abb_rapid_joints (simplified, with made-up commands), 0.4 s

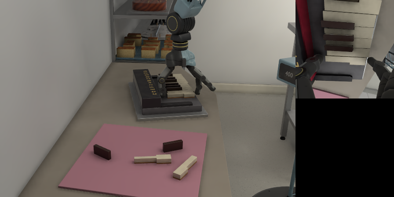R joints 9 36 -36 124 38 33 120, 463 -331 66, -2 1 -100, -97 25 2, 120, tips 0 -70 176, 30 126 155, 0 73 178, -30 126 156. Torso joints 489. Base. Camera 1117 880 610, -36 -85 -39, -92 39 0
MoveAbsJ [8.9,35.6,-36.4,124.2,38.5,33.1,120.4], v10, fine, tool0;
g_MoveTo 119.5;
Set_thumb [0.0,-70.3,175.7];
Set_index [30.3,126.0,155.5];
Set_middle [0.0,72.5,178.1];
Set_ring [-30.3,126.0,155.6];
Set_torso [489.3];
Set_base [0.0,0.0,0.0];

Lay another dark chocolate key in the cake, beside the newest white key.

MoveAbsJ [8.4,35.1,-37.0,124.2,37.9,33.6,120.8], v10, fine, tool0;
g_MoveTo 114.5;
Set_thumb [0.0,-67.8,175.8];
Set_index [30.3,125.0,156.5];
Set_middle [0.0,67.9,178.0];
Set_ring [-30.3,125.0,156.6];
